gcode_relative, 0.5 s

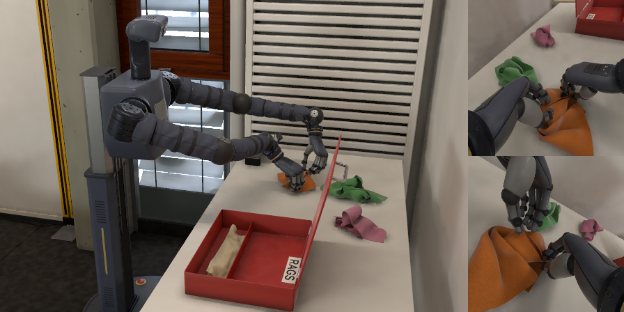R 602 170 819, 12 11 -99, 95 -30 9, 0, tips 15 41 123, 21 54 125, 4 54 124, -13 49 122, -28 51 109. L 642 236 869, -40 -20 -89, -69 71 16, 17, tips 16 -33 122, 21 -64 124, 4 -67 125, -12 -69 122, -28 -71 109. Base. Camera 701 -1811 1747, -16 91 -38, 98 17 0

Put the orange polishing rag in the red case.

T2 G91 G1 X-0.2 Y-3.1 Z-20.6 A-0.1 B0.1 C0.0 S28.5
